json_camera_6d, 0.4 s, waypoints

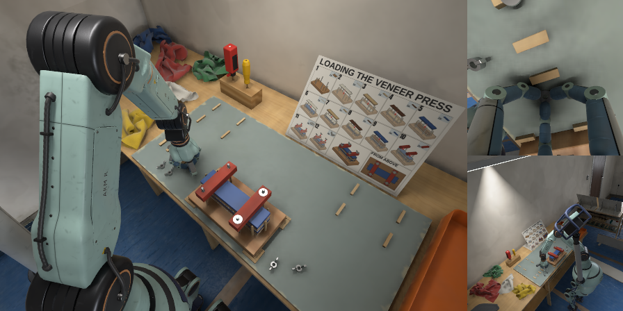R -154 44 894, 7 61 79, 100 -1 -8, 18, tips 0 -16 132, 14 9 132, -15 9 132. Base. Camera 741, -7 -61 -79
{"arm": {"position": [-0.154, 0.044, 0.894], "rotation": [0.038, -0.795, 0.606, 0.997, -0.012, -0.078], "gripper": 0.018, "thumb": [0.000, -0.016, 0.132], "index": [0.014, 0.009, 0.132], "middle": [-0.015, 0.009, 0.132]}, "base": [0.000, 0.000, 0.000]}

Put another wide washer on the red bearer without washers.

{"arm": {"position": [-0.154, 0.039, 0.888], "rotation": [0.038, -0.795, 0.606, 0.997, -0.012, -0.078], "gripper": 0.002, "thumb": [0.000, -0.014, 0.130], "index": [0.010, 0.006, 0.129], "middle": [-0.011, 0.006, 0.129]}, "base": [0.000, 0.000, 0.000]}
